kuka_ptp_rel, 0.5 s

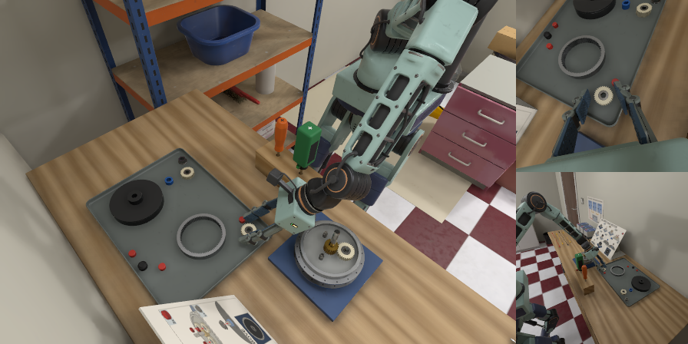R joints -39 50 -21 98 -44 33 -64, 612 58 31, 39 -51 -77, -79 -61 0, 52. Torso joints 375. Base. Camera 874 339 697, -46 -45 -77, -72 69 2

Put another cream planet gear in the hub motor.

PTP_REL {A1 -0.02, A2 0.06, A3 -0.02, A4 -0.04, A5 0.01, A6 0.04, A7 0.04}
GRIP(0.5)
